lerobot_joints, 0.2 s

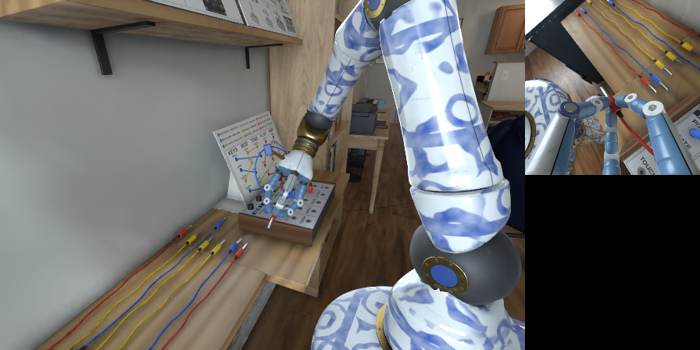R joints 19 17 -24 118 41 76 -1, 390 -87 149, 13 63 -77, 49 -72 -50, 12, tips 0 -13 146, 13 6 146, -13 5 146. Torso joints 523. Base. Camera 120 356 459, 53 -76 -39, -83 -56 -4
{"j1.pos": 18.7, "j2.pos": 16.7, "j3.pos": -23.6, "j4.pos": 117.9, "j5.pos": 41.4, "j6.pos": 75.5, "j7.pos": -0.6, "grip.pos": 8, "thumb_x.pos": 0.0, "thumb_y.pos": -13.3, "thumb_z.pos": 145.6, "index_x.pos": 13.1, "index_y.pos": 5.5, "index_z.pos": 146.1, "middle_x.pos": -13.3, "middle_y.pos": 5.4, "middle_z.pos": 146.0, "t1.pos": 523.4, "forward.pos": 0.0, "left.pos": 0.0, "turn_left.pos": 0.0}

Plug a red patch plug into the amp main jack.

{"j1.pos": 24.7, "j2.pos": 15.4, "j3.pos": -25.0, "j4.pos": 115.4, "j5.pos": 38.3, "j6.pos": 77.5, "j7.pos": -18.2, "grip.pos": 0, "thumb_x.pos": 0.0, "thumb_y.pos": -12.6, "thumb_z.pos": 145.0, "index_x.pos": 9.3, "index_y.pos": 5.5, "index_z.pos": 144.8, "middle_x.pos": -10.4, "middle_y.pos": 5.8, "middle_z.pos": 144.7, "t1.pos": 523.3, "forward.pos": 0.2, "left.pos": 0.0, "turn_left.pos": 0.0}
